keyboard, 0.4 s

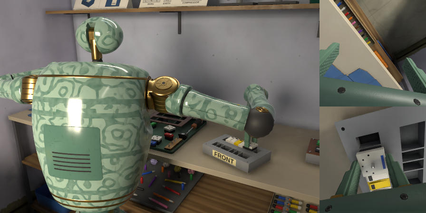R 375 526 1089, -1 100 1, -77 0 -63, 43. L -510 470 1366, 0 100 -1, -98 0 -20, 110. Base. Camera 595, -1 31 95, 100 2 0

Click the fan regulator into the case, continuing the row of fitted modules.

R> f19 x9
